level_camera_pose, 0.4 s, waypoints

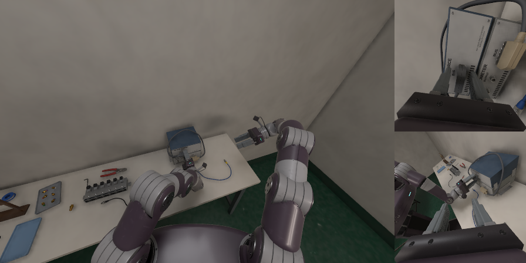R 223 557 500, -88 46 -9, 6 30 95, 54. L -81 744 562, -34 1 94, -1 100 -1, 44. Base. Camera 888, 0 69 73, 100 0 0
R556639375412546491506530595054 L480686390466501594499600499044 B500500500

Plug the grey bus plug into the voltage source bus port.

L484686380466501594499600499044
